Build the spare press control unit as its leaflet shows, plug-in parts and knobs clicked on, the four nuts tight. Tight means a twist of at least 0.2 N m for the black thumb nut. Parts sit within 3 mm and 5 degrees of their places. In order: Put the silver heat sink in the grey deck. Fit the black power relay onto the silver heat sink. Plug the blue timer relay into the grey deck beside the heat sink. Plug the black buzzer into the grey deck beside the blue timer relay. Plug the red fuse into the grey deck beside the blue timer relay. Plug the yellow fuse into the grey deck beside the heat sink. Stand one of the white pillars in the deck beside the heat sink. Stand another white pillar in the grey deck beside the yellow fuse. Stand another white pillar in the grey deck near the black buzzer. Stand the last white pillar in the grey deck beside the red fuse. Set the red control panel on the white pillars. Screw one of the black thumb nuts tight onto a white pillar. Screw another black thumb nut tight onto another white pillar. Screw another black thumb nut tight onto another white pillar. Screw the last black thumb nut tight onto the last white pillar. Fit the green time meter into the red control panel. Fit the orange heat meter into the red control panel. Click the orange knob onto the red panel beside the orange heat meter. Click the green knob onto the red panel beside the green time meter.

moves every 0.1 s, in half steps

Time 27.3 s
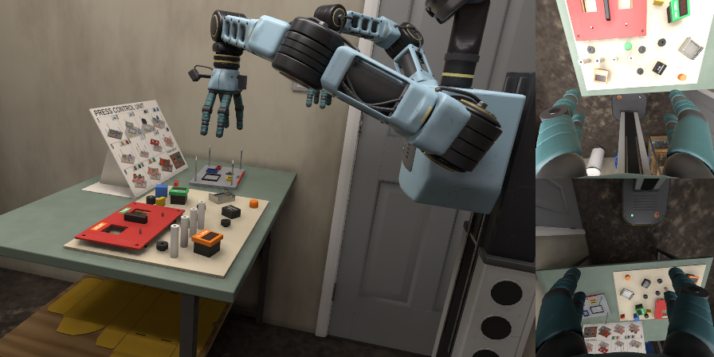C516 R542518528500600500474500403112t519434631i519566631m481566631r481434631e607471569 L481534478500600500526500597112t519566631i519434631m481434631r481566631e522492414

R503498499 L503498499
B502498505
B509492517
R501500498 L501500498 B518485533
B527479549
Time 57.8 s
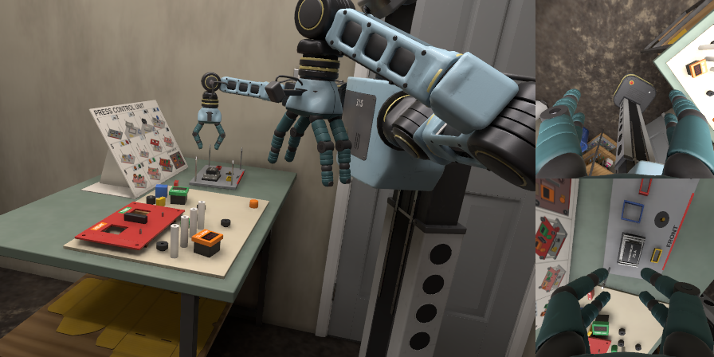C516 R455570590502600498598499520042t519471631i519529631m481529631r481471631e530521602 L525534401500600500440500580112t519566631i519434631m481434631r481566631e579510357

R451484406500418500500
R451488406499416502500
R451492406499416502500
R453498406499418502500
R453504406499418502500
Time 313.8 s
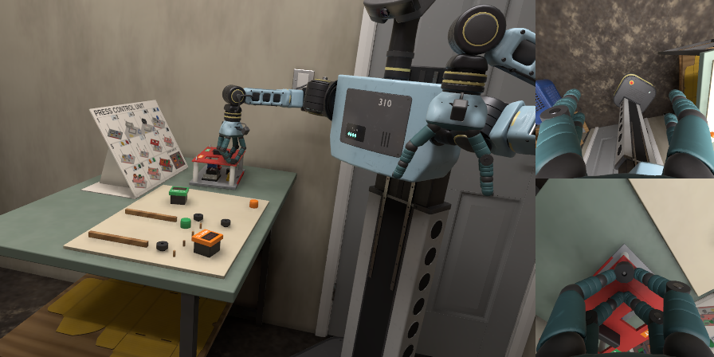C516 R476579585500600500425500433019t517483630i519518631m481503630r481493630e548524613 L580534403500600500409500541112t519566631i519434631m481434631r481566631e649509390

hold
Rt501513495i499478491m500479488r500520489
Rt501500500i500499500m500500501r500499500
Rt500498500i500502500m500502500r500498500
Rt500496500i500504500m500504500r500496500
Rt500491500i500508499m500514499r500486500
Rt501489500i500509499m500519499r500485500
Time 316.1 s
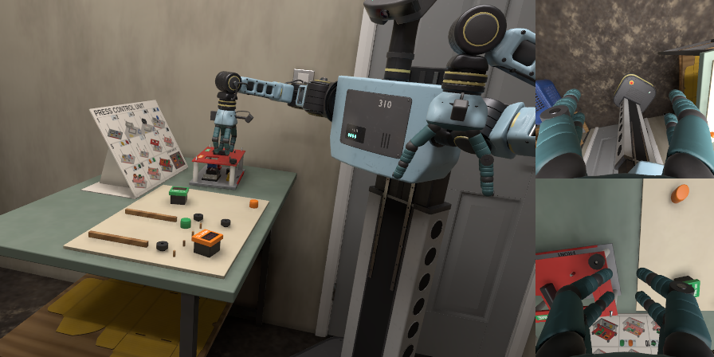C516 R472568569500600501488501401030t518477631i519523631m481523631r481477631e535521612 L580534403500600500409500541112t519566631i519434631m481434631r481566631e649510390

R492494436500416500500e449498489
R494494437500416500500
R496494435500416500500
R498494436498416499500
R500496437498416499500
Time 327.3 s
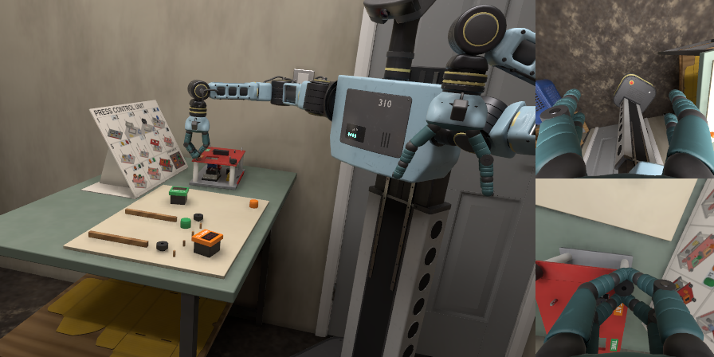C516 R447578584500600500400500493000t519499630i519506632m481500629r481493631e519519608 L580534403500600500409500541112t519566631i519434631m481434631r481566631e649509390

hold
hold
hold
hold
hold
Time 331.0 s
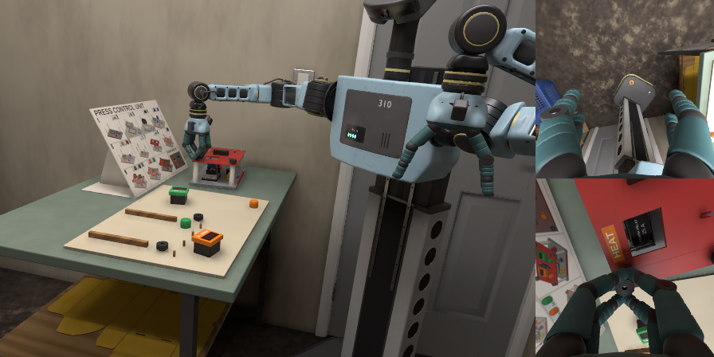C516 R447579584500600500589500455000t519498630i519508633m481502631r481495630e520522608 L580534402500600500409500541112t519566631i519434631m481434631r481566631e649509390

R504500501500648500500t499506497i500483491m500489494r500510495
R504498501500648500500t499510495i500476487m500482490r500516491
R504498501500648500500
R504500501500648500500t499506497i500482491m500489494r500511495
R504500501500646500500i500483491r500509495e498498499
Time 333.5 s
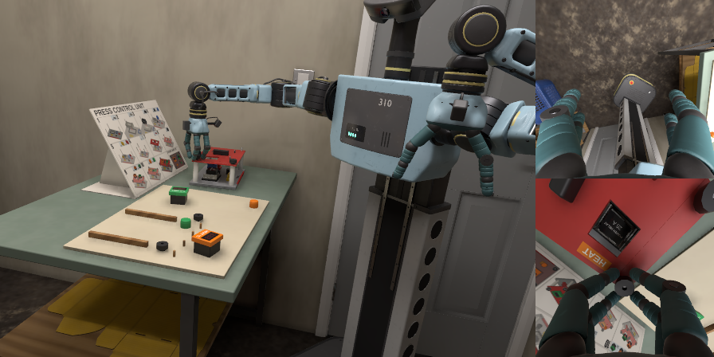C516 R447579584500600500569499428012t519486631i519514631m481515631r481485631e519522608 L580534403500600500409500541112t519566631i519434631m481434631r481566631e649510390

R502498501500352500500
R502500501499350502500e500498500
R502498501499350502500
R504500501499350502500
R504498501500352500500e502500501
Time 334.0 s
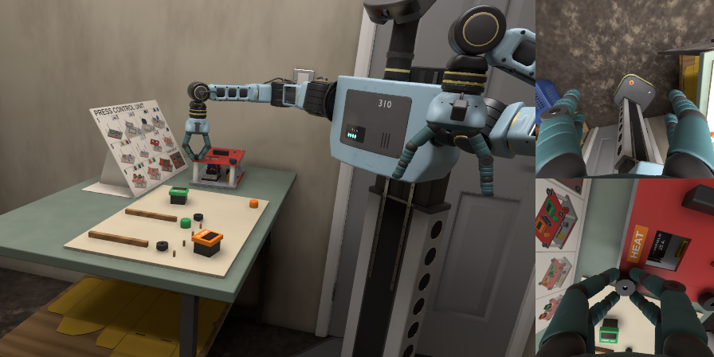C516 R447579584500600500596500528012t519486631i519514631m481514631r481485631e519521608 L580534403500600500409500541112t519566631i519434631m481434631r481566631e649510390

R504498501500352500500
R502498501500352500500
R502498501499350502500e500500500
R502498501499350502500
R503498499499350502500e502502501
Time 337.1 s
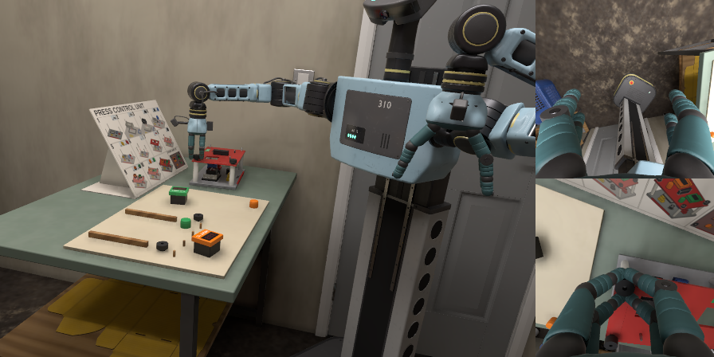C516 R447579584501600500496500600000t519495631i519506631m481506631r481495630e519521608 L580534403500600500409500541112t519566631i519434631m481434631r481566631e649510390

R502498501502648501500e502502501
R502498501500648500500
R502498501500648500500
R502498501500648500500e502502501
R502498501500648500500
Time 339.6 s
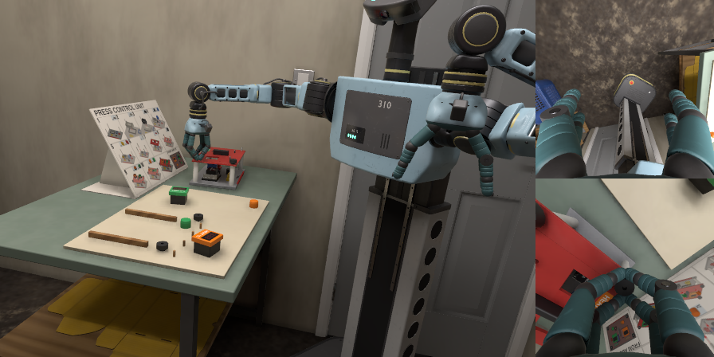C516 R447579584500600500421500439000t519495631i519506631m481504630r481497630e520521608 L580534403500600500409500541112t519566631i519434631m481434631r481566631e649510390

R503496499500380500500t499490501i500509501m500510501r500490502e500500500
R502496501500362500500t500488502i500511502m500512502r500489502
R502496501500354500500t500490502i500511502m500512502r500489502e501506498
R504498501500352500500t500494501i500506501m500507501
R502500501500350500500t500499500i500502500m500502500r500498500
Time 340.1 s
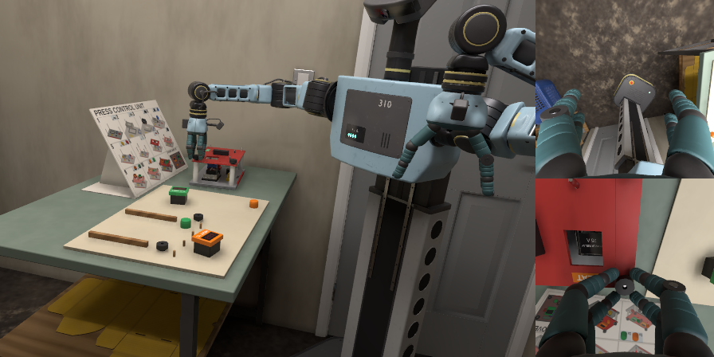C516 R447579584500600500510500400014t519484632i519515631m481515631r481485631e520522608 L580534403500600500409500541112t519566631i519434631m481434631r481566631e649509390

R502502501500350500500t500501500i500499500m500499500r500501500e500500500
R503498499500350500500
R503498499500350500500
R503498499500350500500e500500500
R502498501500352500500
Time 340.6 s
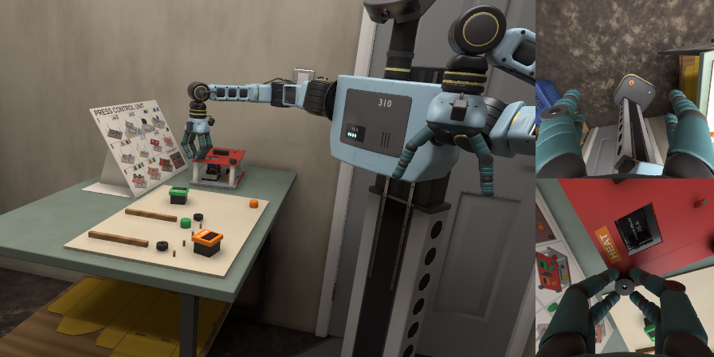C516 R447579584500600500593500464013t519485632i519514631m481514631r481486631e519521608 L580534403500600500409500541112t519566631i519434631m481434631r481566631e649510390

R502498501500352500500
R502498501499352502500e502500501
R502498501499350502500
R504498501499350502500
R504498501500350500500e500500500
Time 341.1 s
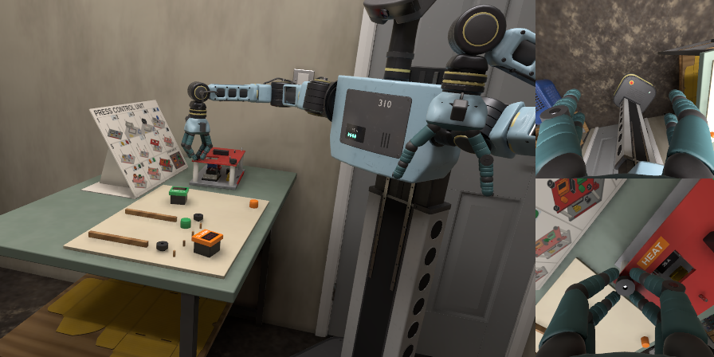C516 R447579584500600500575500567013t519485632i519514631m481514631r481486631e519521608 L580534403500600500409500541112t519566631i519434631m481434631r481566631e649510390

R504500501500352500500
R502498501500352500500
R502498501500352500500e500498500
R502498501500350500500
R502498501500350500500e502502501
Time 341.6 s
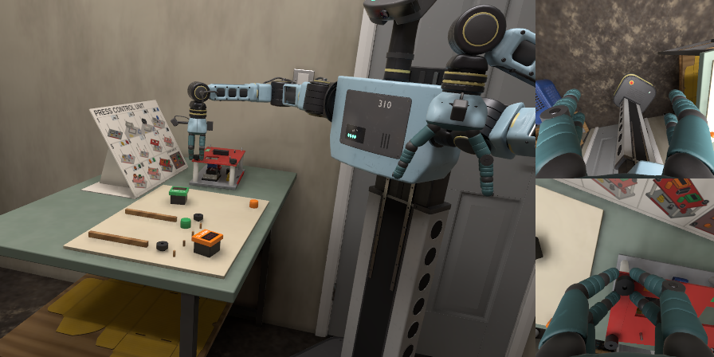C516 R447579584500600500475500597013t519485632i519514631m481514631r481486631e519520608 L580534403500600500409500541112t519566631i519434631m481434631r481566631e649510390

R502498501500350500500
R503498499500352500500
R503500499500352500500e502502501 Le501500498
R502500501498352499500
R502498501498358499500
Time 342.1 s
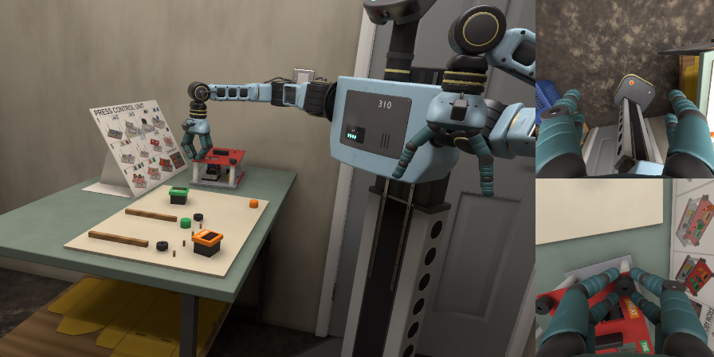C516 R447579584500600500402500522013t519485632i519514631m481514631r481486631e519520608 L580534403500600500409500541112t519566631i519434631m481434631r481566631e649510390

R502498501500398500500
R502498501
hold
hold
hold
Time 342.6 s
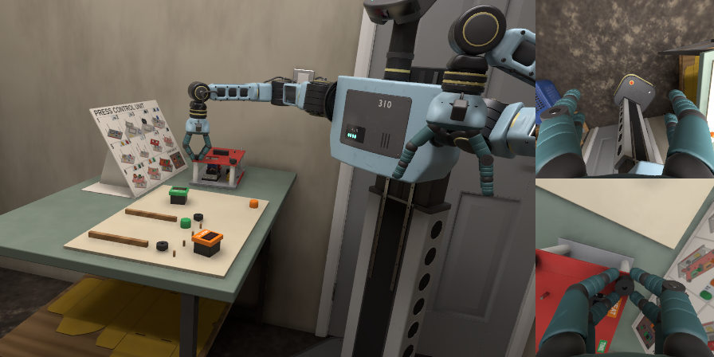C516 R447579584500600500403500477013t519485632i519514631m481514631r481486631e519520608 L580534403500600500409500541112t519566631i519434631m481434631r481566631e649510390

R502498501500504500500t500506500i500494500m500495500r500506500
R503498499500512500500
R503498499500530500500t500506500i500494500m500495500r500506500e500504500
R503498499500552500500t500506500i500494500m500495500r500506500
R502498501500588500500m500495500r500505500
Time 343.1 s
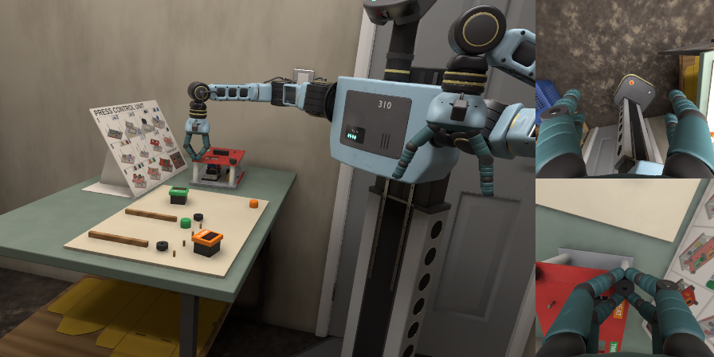C516 R447579584500600500400500498000t519493632i519507632m481508631r481493632e519520608 L580534403500600500409500541112t519566631i519434631m481434631r481566631e649510390

R502498501500618500500t500502499i500497499m500498499r500502499e501506498
R502500501500638500500t500507496i500490495m500491495r500509495
R502500501499646502500t500512493i500483491m500484491r500516491
R502500501499648502500t500515493i500480489m500480490r500519490e502504501
R502498501499648502500t500514493
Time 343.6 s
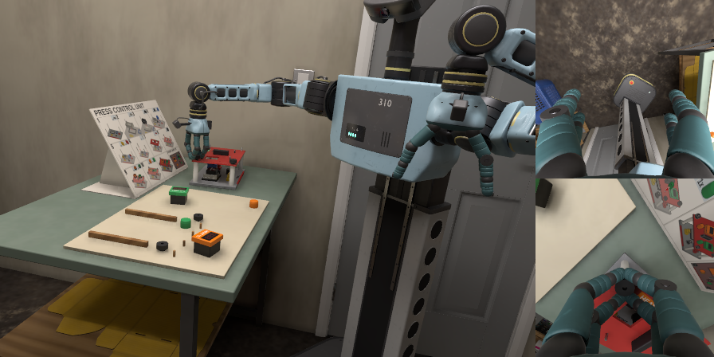C516 R447579584500600500445500583000t519495631i519505631m481506630r481495630e519520608 L580534403500600500409500541112t519566631i519434631m481434631r481566631e649510390

R502498501500648500500r500518490
R502498501500648500500e500500500
R502498501500648500500
R502498501500648500500
R502498501500648500500e502502501
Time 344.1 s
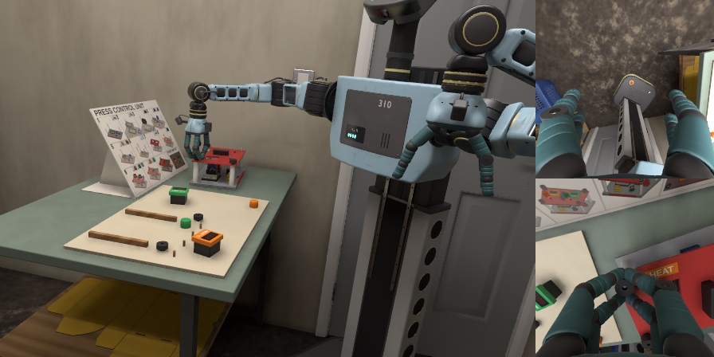C516 R447579584500600500548500588000t519495631i519505631m481506631r481495630e519520608 L580534403500600500409500541112t519566631i519434631m481434631r481566631e649510390

R502498501500648500500
R502498501500648500500e500504500
R503498499500648500500
R503498499500648500500e498502499
R503498499500648500500 Le503494503
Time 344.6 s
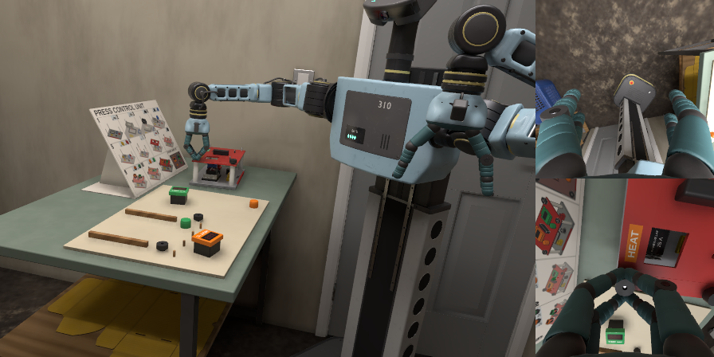C516 R447579584500600500600500498000t519495631i519505631m481506631r481495630e520521608 L580534403500600500409500541112t519566631i519434631m481434631r481566631e649511390

R502496501500648500500e500504500
R502496501500648500500
R502498501500648500500e499510497
R503498499501648498500
R503496499500648500500
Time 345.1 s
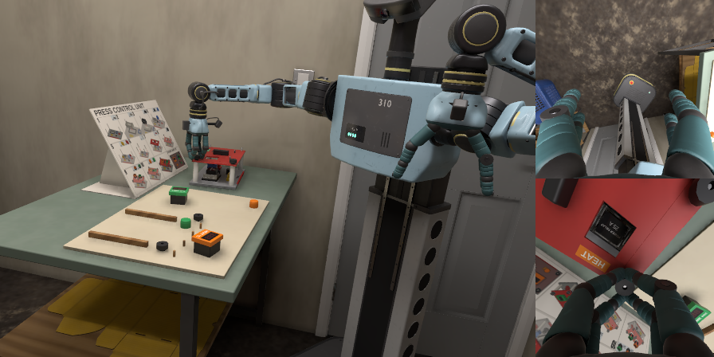C516 R447579584500600500545500411000t519495631i519505631m481506631r481495630e520521608 L580534403500600500409500541112t519566631i519434631m481434631r481566631e649509390

R503498499500648500500e500502500
R502496501500648500500
R502496501500648500500
R502496501500648500500e500502500
R503498499499642502500
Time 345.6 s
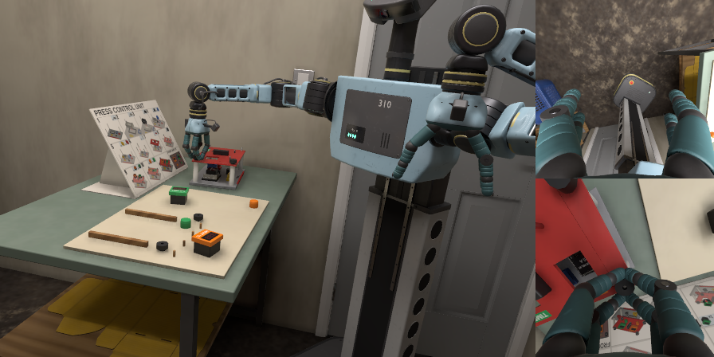C516 R447579584500600500442501419000t519495631i519505631m481506631r481495630e519521608 L580534403500600500409500541112t519566631i519434631m481434631r481566631e649510390

R503496499499600502500
R502496501500554500500
hold
Rt500509496i500486493m500487494r500513494
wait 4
R503496499
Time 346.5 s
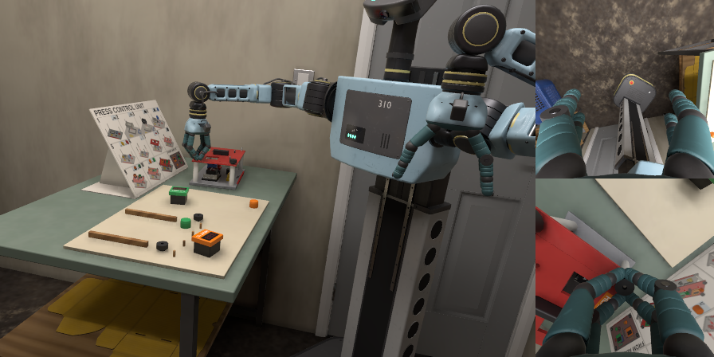C516 R447579584500600500418501443000t519494631i519505631m481507631r481495631e519521608 L580534403500600500409500541112t519566631i519434631m481434631r481566631e649510390

hold
hold
R502496501499478502500t499505498i500493497m500493497r500506497
R502496501499452502500t499500500i500501500m500501500r500499500
R502496501500412500500t500492500i500508500m500507500r500491500e500502500
R502498501500382500500t500492500m500507500
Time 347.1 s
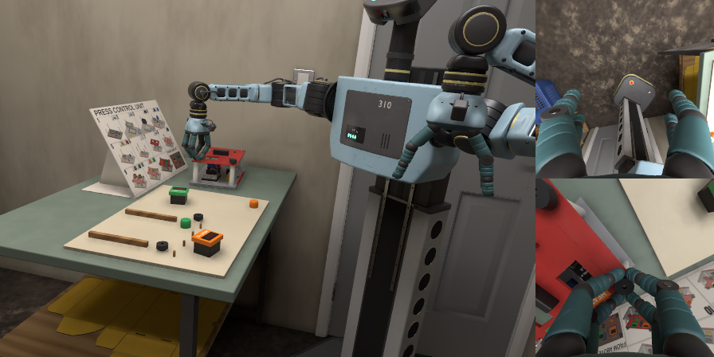C516 R447579584500600500440500420003t519490631i519510631m481510631r481490631e520521608 L580534403500600500409500541112t519566631i519434631m481434631r481566631e649510390

R502498501500360500500t500493500e498502499
R502498501500354500500t500497500i500503500
R503498499500352500500e500500500
R503498499500350500500
R503500499500350500500e499506497
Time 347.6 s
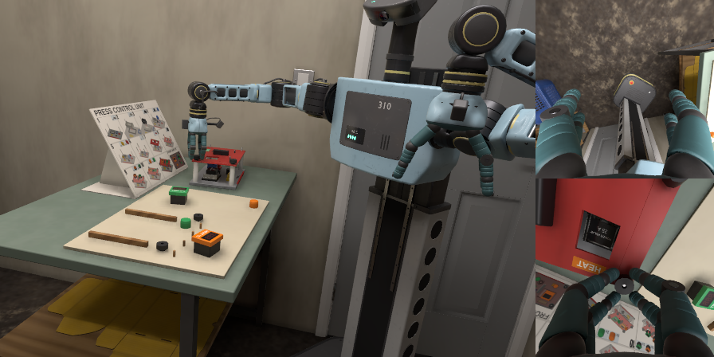C516 R447579584500600500542500409012t519486631i519514631m481514631r481486631e519521608 L580534403500600500409500541112t519566631i519434631m481434631r481566631e649510390

R502500501500350500500
R502498501500352500500
R504500501500352500500
R504498501500352500500e502502501
R502498501499350502500
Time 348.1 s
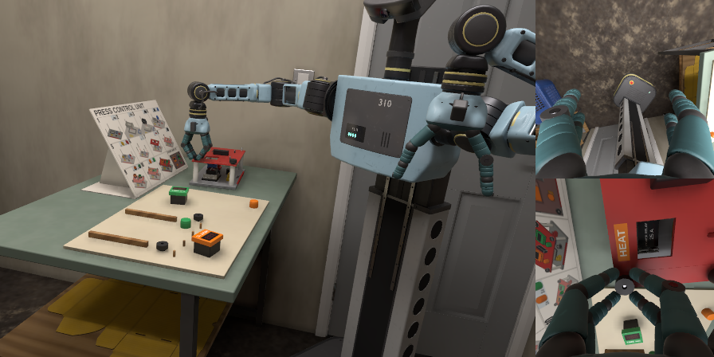C516 R447579584501600500600499496012t519486631i519514631m481514631r481486631e519521608 L580534403500600500409500541112t519566631i519434631m481434631r481566631e649509390

R502498501499350502500
R502498501499350502500e502500501
R502498501500352500500
R502498501500352500500
R502498501500352500500e500498500
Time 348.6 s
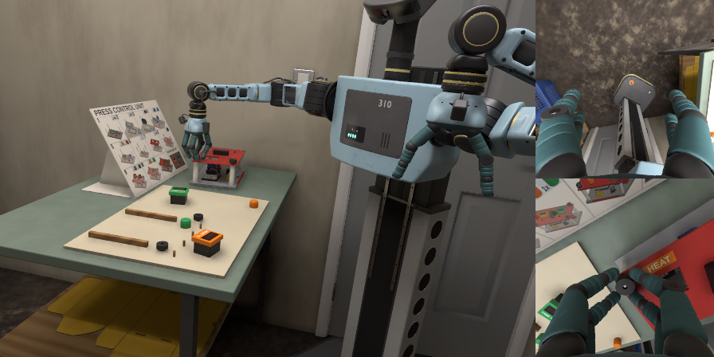C516 R447579584501600500549500587012t519486631i519514631m481514631r481486631e519520608 L580534403500600500409500541112t519566631i519434631m481434631r481566631e649510390

R502498501499350502500
R503498499499350502500e502502501
R503498499500352500500
R504500501500352500500e500500500
R502498501500352500500
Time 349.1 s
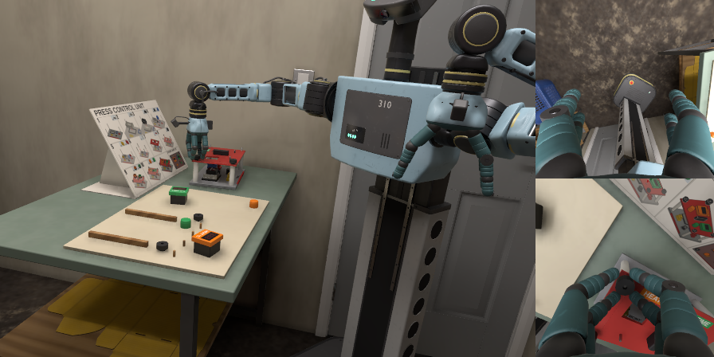C516 R447579584500600500445500584012t519486631i519514631m481514631r481486631e519520608 L580534403500600500409500541112t519566631i519434631m481434631r481566631e649510390

R502500501500350500500e502502501
R502498501500350500500
R502498501500350500500
R502498501500360500500e500502500 Le501500498
R503498499500400500500
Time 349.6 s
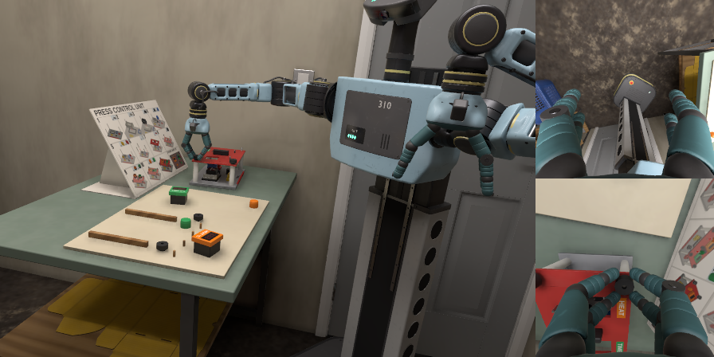C516 R447579584500600500400500492012t519486631i519514631m481514631r481486631e519520608 L580534403500600500409500541112t519566631i519434631m481434631r481566631e649510390

hold
R504500501500482500500
hold
hold
R502498501
R502498501500504500500t500505500i500494500m500495500r500505500
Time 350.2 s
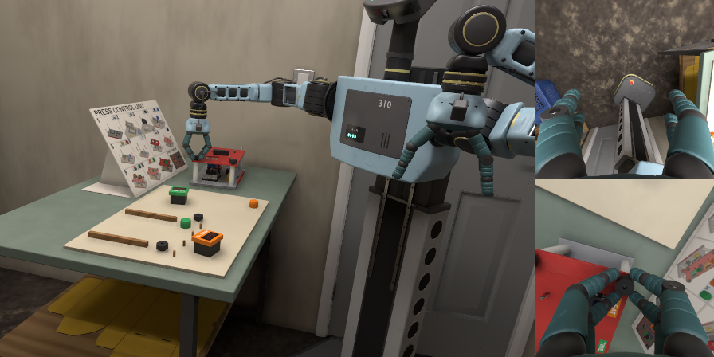C516 R447579584500600500403500477012t519486631i519514631m481514631r481486631e520520608 L580534403500600500409500541112t519566631i519434631m481434631r481566631e649510390

R502498501500508500500
R502498501500520500500t500505500m500495500r500505500
R502498501500540500500t500505500i500494500m500495500r500505500
R503498499500570500500t500505500m500495500r500505500
R503498499500604500500t500502499i500498499m500498499r500502499e500500500
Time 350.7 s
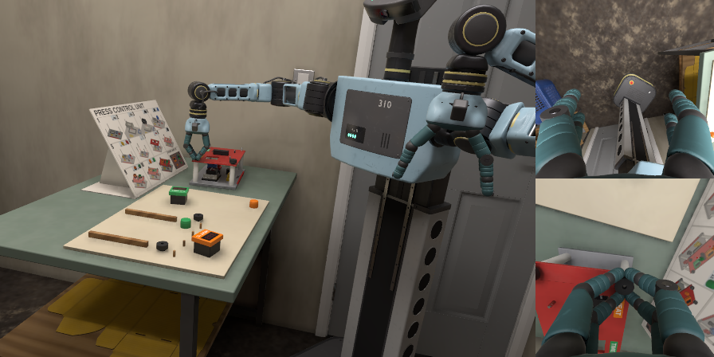C516 R447579584500600500400500498000t519493632i519507632m481507631r481493631e519520608 L580534403500600500409500541112t519566631i519434631m481434631r481566631e649510390

R503500499500628500500t500507497i500490495m500491496r500509496
R502500501500642500500t500512494i500483491m500483491r500516492e500504500
R502498501500646500500t500514493i500479489m500479489r500519490
R502498501500648500500e503508499
R503498499500648500500
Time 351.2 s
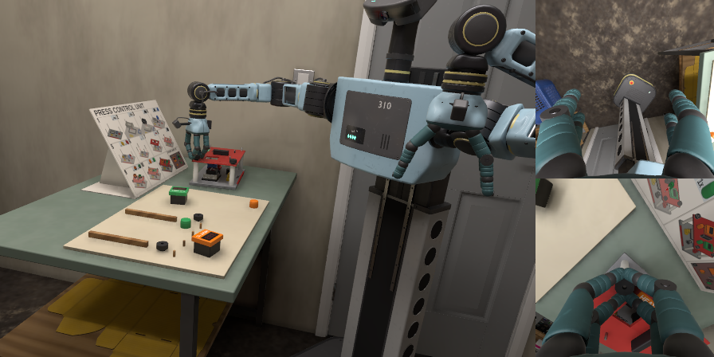C516 R447579584501600500445500583000t519494631i519505631m481506631r481495630e519520608 L580534403500600500409500541112t519566631i519434631m481434631r481566631e649510390

R503498499499648502500m500481490
R503498499501648503500
R503496499502648501500e500502500
R503496499500650500500
R502498501500650500500
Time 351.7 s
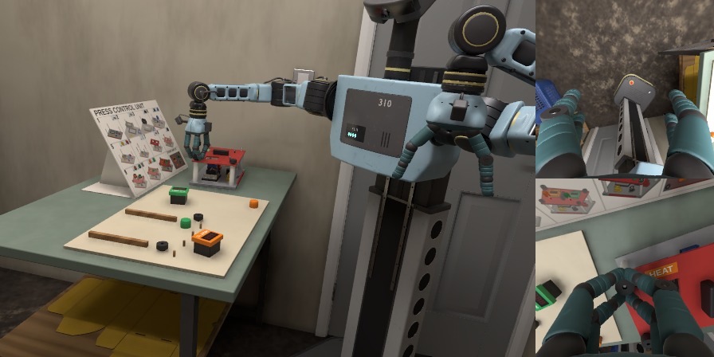C516 R447579584500600500548500588000t519494631i519505631m481506631r481495630e519521608 L580534403500600500409500541112t519566631i519434631m481434631r481566631e649510390

R502498501500648500500e500502500
R502498501500648500500
R503496499500648500500e502504501
R503498499500648500500
R502498501500648500500e498502499
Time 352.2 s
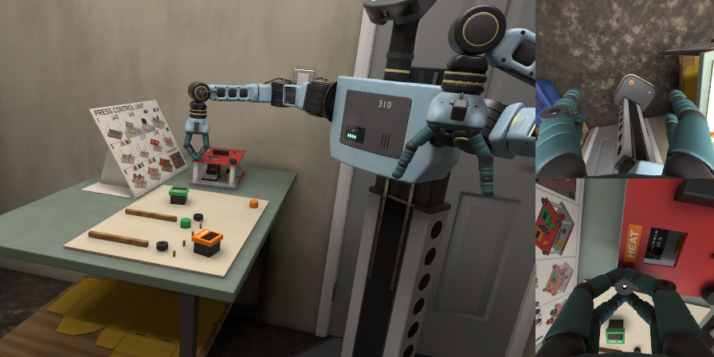C516 R447579584500600500600500498000t519494631i519505631m481506631r481495630e520521608 L580534403500600500409500541112t519566631i519434631m481434631r481566631e649510390

R502498501500648500500
R502496501500648500500e498504499
R502496501500648500500 Le501494503
R503498499500648500500t499510496i500487493m500485493r500511494e498504499
R503498499500650500500
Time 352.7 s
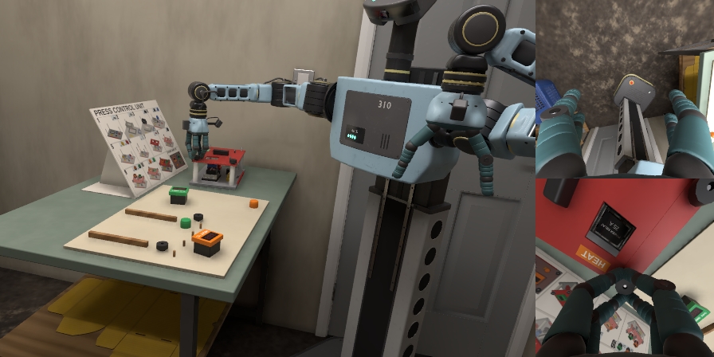C516 R447579584500600500554500416000t519494631i519504631m481507631r481496630e520521608 L580534403500600500409500541112t519566631i519434631m481434631r481566631e649510390

R503498499500650500500e499512497
R502498501500650500500t500509496i500487493m500486493r500512494
R502498501500648500500t500510495i500489494m500486492r500510495
R502498501500648500500t500512494i500488493m500483491r500511494
R502498501500622500500t500514493i500486492m500480489r500511493e500502500
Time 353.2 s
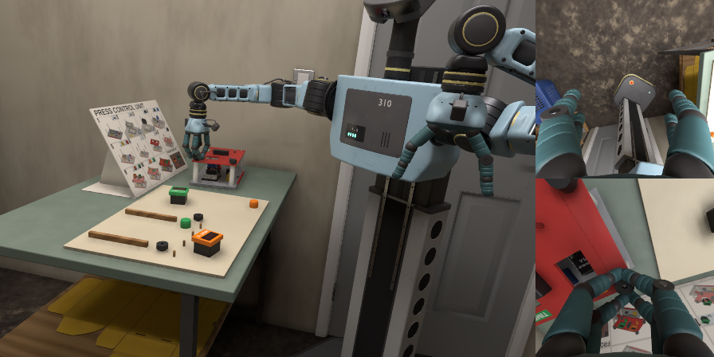C516 R447579584500600500442500419000t519492632i519501629m481510632r481501628e519521608 L580534403500600500409500541112t519566631i519434631m481434631r481566631e649509390

R503498499499578502500t500515492i500485491m500477488r500512493
Rt500516492
Rm500475487r500509495
hold
R503496499500502500500
Rm500475487
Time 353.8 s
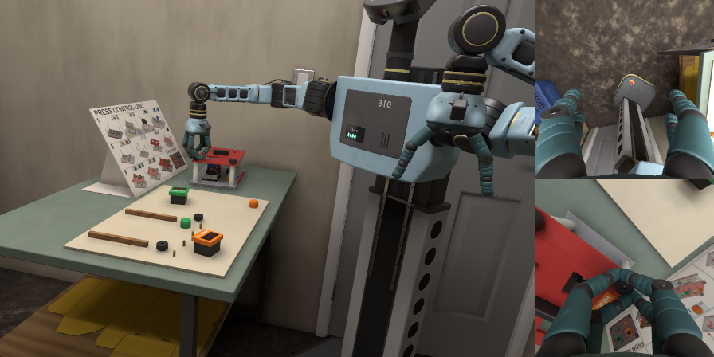C516 R447579584500600500418500442000t519490632i519499629m481511633r481504626e520522608 L580534403500600500409500541112t519566631i519434631m481434631r481566631e649510390

R503496499500498500500t500510495i500496496m500484491r500500499
R503496499500492500500t500496498i500513501m500500496r500484503
R503496499500482500500t500486499i500525502m500512498r500472504
R502494501500474500500t500485499i500528503m500513499r500469505
R501494504500464500500t500489500i500530504r500465506
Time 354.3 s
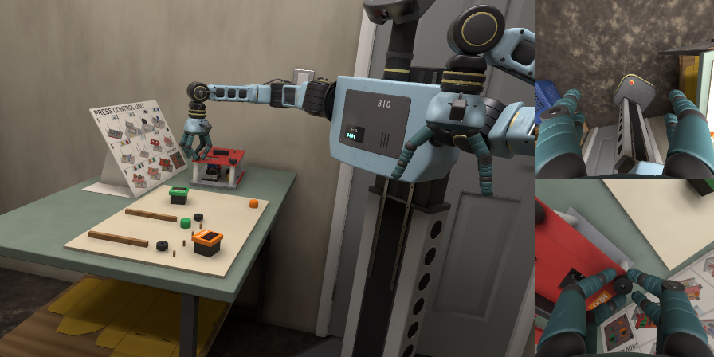C516 R446579584501600500424500435021t519479631i519516630m481520631r481487629e519522608 L580534403500600500409500541112t519566631i519434631m481434631r481566631e649510390

R497496509499458502500i500513501r500482502
R493498508499462502500t500500501i500502501m500502500r500496501
R492500506502470501500i500497500r500503500
R490500505502470501500t500501500r500504500
R488498504502462501500r500503500
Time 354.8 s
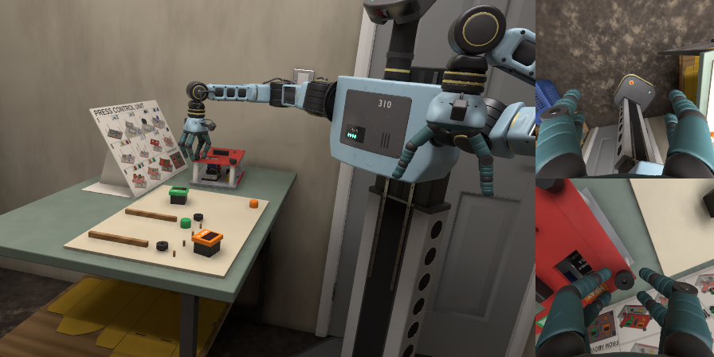C516 R445579585500600500441500419035t519475632i519526631m481525631r481473631e518521607 L580534403500600500409500541112t519566631i519434631m481434631r481566631e649510390

R486498504500460500500
R489498503500462500500
R493500502500476500500e493506496
hold
hold
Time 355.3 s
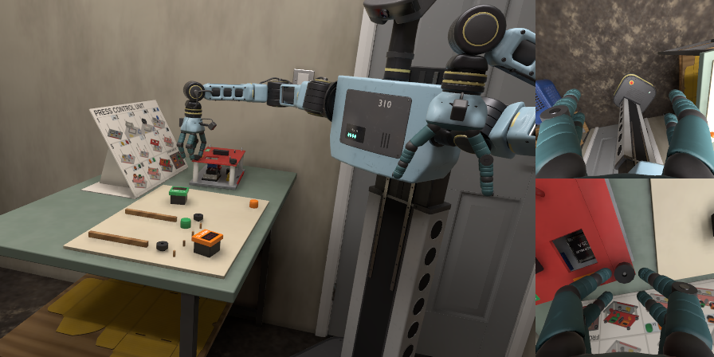C516 R442579585500600500463500407034t519475631i519526631m481525631r481475631e516521606 L580534403500600500409500541112t519566631i519434631m481434631r481566631e649510390

hold
hold
Rt500505500i500495500m500495500r500505500
hold
Rt500505500m500495500r500505500
Rt500505500i500496500m500495500r500505500
